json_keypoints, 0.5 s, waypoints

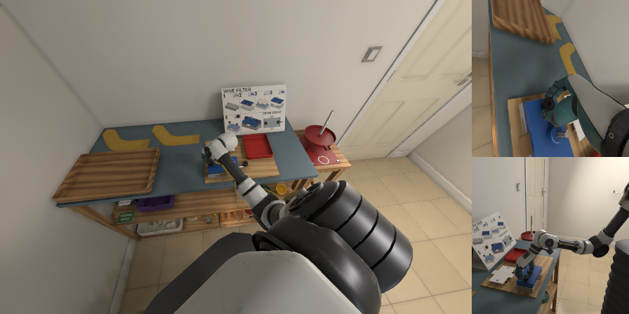R 519 -286 893, 0 -1 -100, 96 26 0, 24, tips 16 27 124, 24 66 125, 6 66 125, -10 42 57, -22 41 51. Base. Head -41 50. Camera 50 -55 1539, 49 -42 -77, -65 -76 0
{"arm": {"points": [519.1, -285.0, 1013.0, 498.0, -291.9, 893.0, 540.2, -280.4, 892.9], "thumb": [16.4, 27.0, 124.2], "index": [23.6, 65.9, 125.1], "middle": [6.2, 65.7, 125.1], "ring": [-10.2, 41.7, 56.6], "little": [-21.6, 41.3, 51.2]}, "base": [0.0, 0.0, 0.000], "head": [-0.711, 0.868]}

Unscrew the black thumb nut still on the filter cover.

{"arm": {"points": [519.7, -286.5, 1013.4, 516.7, -300.1, 893.4, 522.0, -272.3, 893.4], "thumb": [15.0, 44.8, 118.3], "index": [22.8, 57.7, 123.1], "middle": [6.2, 56.7, 122.1], "ring": [-10.2, 43.7, 55.6], "little": [-21.1, 41.1, 51.2]}, "base": [-0.1, 0.0, 0.000]}
